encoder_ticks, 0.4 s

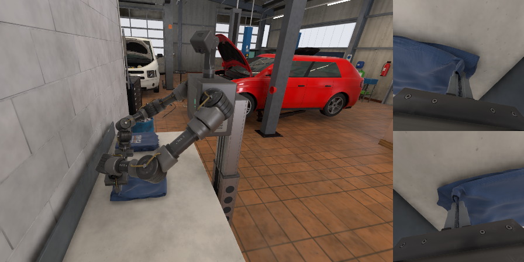R joints 54 21 -72 67 -64 -17 31, 557 -116 69, 5 34 -94, -100 0 -6, 5. L joints 48 16 -56 63 -70 -28 23, 557 94 68, 5 -34 -94, 100 0 6, 4. Torso joints 923. Base. Camera 330 976 805, -21 -89 -40, -98 21 4
2664,2284,1232,2809,1321,1855,2397,5,2596,2225,1408,2762,1247,1734,2314,4,923,0,0,2048

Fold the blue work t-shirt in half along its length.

2665,2273,1229,2774,1320,1873,2382,0,2603,2213,1404,2722,1248,1748,2298,0,923,0,0,2048
